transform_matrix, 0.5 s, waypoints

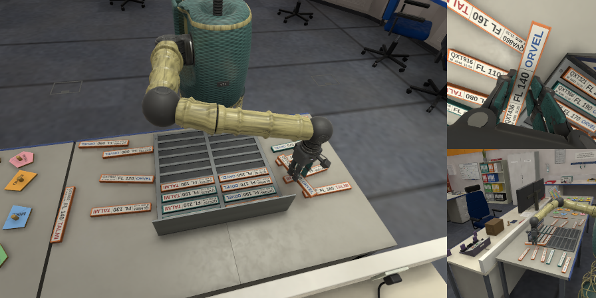R 716 171 80, 1 1 -100, 23 -97 -1, 29. Base. Camera 1127 -271 817, -61 20 -77, 25 97 5
matrix: 0.973 0.231 0.014 0.716 0.231 -0.973 0.010 0.171 0.016 -0.006 -1.000 0.080; gripper: 0.029
base: 0.000 0.000 0.000

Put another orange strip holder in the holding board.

matrix: 0.851 -0.525 0.003 0.690 -0.525 -0.851 0.002 0.081 0.002 -0.003 -1.000 0.080; gripper: 0.020
